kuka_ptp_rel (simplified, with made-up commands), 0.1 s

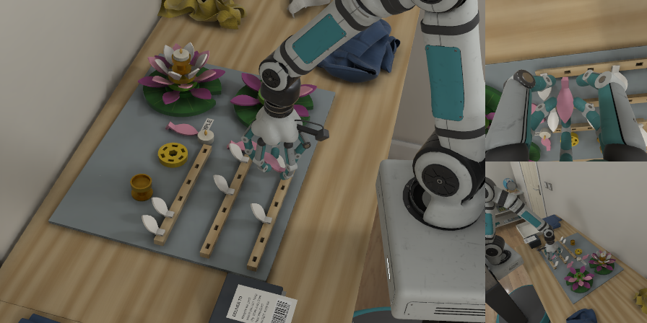R joints 33 10 135 1 35 -47, 367 -199 90, 0 0 -100, 97 23 1, 53, tips 0 -40 147, 38 -13 147, 11 16 145, -25 35 147, -22 -7 146. Torso joints 622. Base. Camera 429 962 1246, 0 -71 -71, -100 -3 3

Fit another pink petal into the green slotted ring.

PTP_REL {A1 1.50, A2 -0.61, A3 -1.00, A4 0.42, A5 1.55, A6 8.65}
GRIP(38.0)
